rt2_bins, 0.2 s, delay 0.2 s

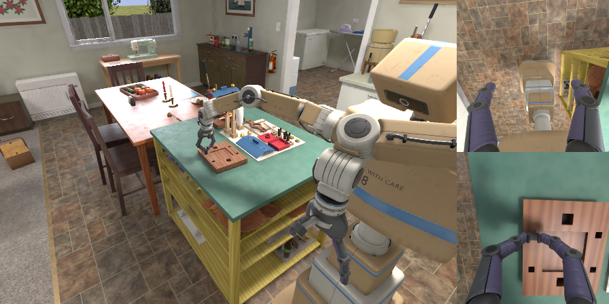R 268 -801 71, -3 -24 -97, -100 4 2, 16, tips 0 -15 145, 0 17 145. L 408 41 264, 0 0 -100, 0 -100 0, 126, tips 0 75 146, 0 -74 147. Base. Camera 764 242 768, -44 -72 -53, -85 53 -2

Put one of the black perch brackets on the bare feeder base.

0 127 128 125 129 128 128 254 128 128 128 128 128 128 128 128 128 128 128 128 0 128 128 128 128 128 128 128 128 128
